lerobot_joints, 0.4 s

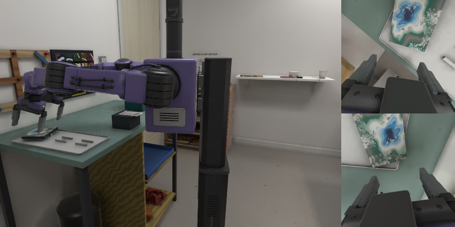R joints 96 15 73 46 -59 -79 -48, 721 -142 88, 30 6 -95, 94 19 30, 94. L joints 96 4 75 49 -66 -87 -7, 685 42 86, 31 6 -95, -93 -18 -32, 94. Torso joints 738. Base. Camera -59 860 383, 14 -96 -26, -99 -14 0
{"right_j1.pos": 96.4, "right_j2.pos": 15.0, "right_j3.pos": 73.4, "right_j4.pos": 46.5, "right_j5.pos": -58.7, "right_j6.pos": -79.2, "right_j7.pos": -47.5, "right_grip.pos": 100, "left_j1.pos": 96.1, "left_j2.pos": 4.2, "left_j3.pos": 75.3, "left_j4.pos": 49.5, "left_j5.pos": -66.4, "left_j6.pos": -86.7, "left_j7.pos": -6.7, "left_grip.pos": 100, "t1.pos": 737.8, "forward.pos": 0.0, "left.pos": 0.0, "turn_left.pos": 0.0}

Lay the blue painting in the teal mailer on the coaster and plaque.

{"right_j1.pos": 96.1, "right_j2.pos": 15.6, "right_j3.pos": 72.8, "right_j4.pos": 47.8, "right_j5.pos": -59.7, "right_j6.pos": -77.4, "right_j7.pos": -46.8, "right_grip.pos": 57, "left_j1.pos": 95.6, "left_j2.pos": 3.8, "left_j3.pos": 74.9, "left_j4.pos": 49.1, "left_j5.pos": -66.7, "left_j6.pos": -86.1, "left_j7.pos": -6.8, "left_grip.pos": 57, "t1.pos": 737.7, "forward.pos": -0.1, "left.pos": 0.0, "turn_left.pos": 0.0}
